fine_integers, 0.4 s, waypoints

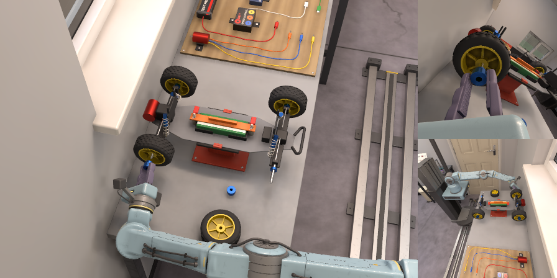R 800 -168 136, 9 -99 9, -71 0 70, 24. Base. Camera 473 459 1301, 14 -54 -83, -97 -23 -2
80004,-16817,13559,14270,-5193,7022,2362,0,0,0

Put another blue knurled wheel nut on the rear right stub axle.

79968,-17558,13487,14236,-5199,7043,1591,0,-5,-3
